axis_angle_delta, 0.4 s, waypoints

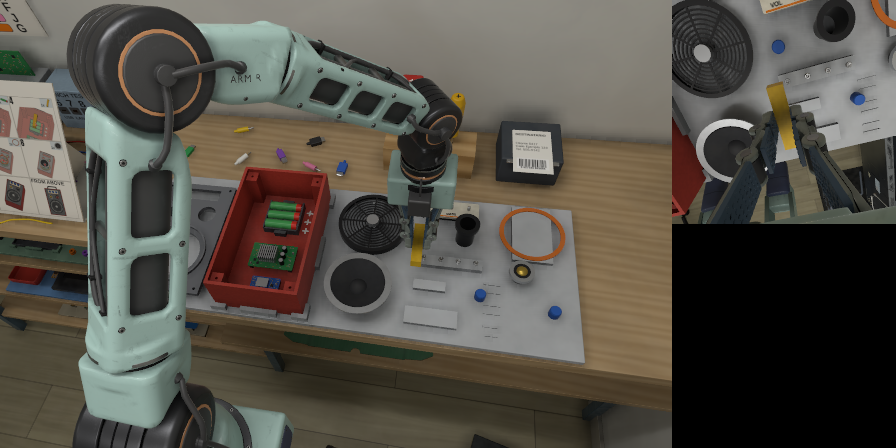R 426 -255 136, 0 -1 -100, -2 -100 1, 17. Base. Camera -47 -259 862, 55 17 -82, 17 -98 -9

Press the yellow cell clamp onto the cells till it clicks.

position: 4.6 14.3 2.2; rotation: 0.94 0.33 0.08 0.5; gripper: 0.9
base: 0.0 0.0 0.0
